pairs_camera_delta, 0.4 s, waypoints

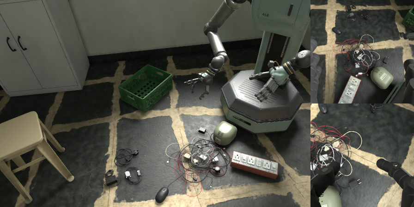R 270 -66 1499, -51 81 30, -59 -58 56, 56, tips 0 -44 145, 23 103 129, 0 30 147, -23 103 129. L 501 -82 1137, -70 49 51, 5 -69 73, 126, tips 0 76 145, 23 -74 147, 0 -74 147, -23 -74 147. Camera 1405, -9 -72 -69

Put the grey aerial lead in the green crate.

R: position x=-33 y=+71 z=-65 rotation rx=+1.7 ry=+9.3 rz=+1.8 grip=-27 thumb thumb_x=+0 thumb_y=+15 thumb_z=+0 index index_x=+0 index_y=+0 index_z=+0 middle middle_x=+0 middle_y=-12 middle_z=+0 ring ring_x=+0 ring_y=+0 ring_z=+0 | L: position x=+0 y=+0 z=+0 rotation rx=+0.0 ry=+0.0 rz=+0.1
